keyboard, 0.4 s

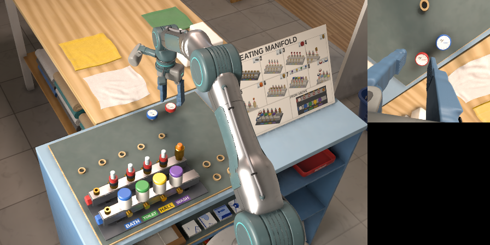R -10 1092 1220, 1 100 -2, -91 1 41, 50. Base. Camera 1172, 4 70 71, 100 -5 0

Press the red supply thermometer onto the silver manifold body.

> f18 w12
